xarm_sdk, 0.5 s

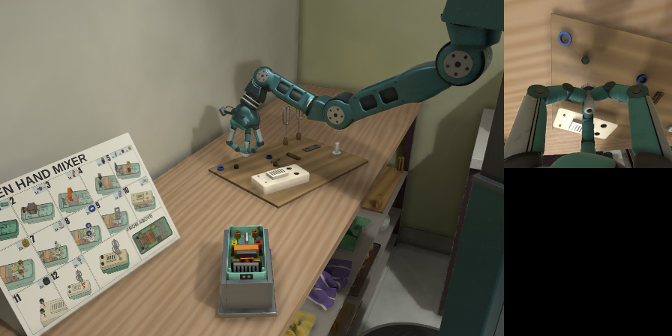R 605 272 79, 0 0 -100, -17 -99 0, 8, tips 0 -11 135, 12 7 136, -11 6 136. Base. Camera -552 998 702, 75 -49 -45, -55 -84 -1
arm.set_servo_cartesian([604.9, 272.2, 78.6, -180.0, -0.3, -9.6])
arm.set_gripper_position(48)
arm.move_thumb(0.0, -10.9, 135.3)
arm.move_index(11.6, 6.7, 135.9)
arm.move_middle(-11.2, 6.5, 135.9)
base.move(0.0, 0.0, 0.0)

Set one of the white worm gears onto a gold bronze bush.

arm.set_servo_cartesian([503.8, 331.1, 106.6, -180.3, -0.3, -2.1])
arm.set_gripper_position(90)
arm.move_thumb(0.0, 10.7, 115.5)
arm.move_index(-16.4, -9.3, 103.2)
arm.move_middle(16.8, -9.5, 103.2)
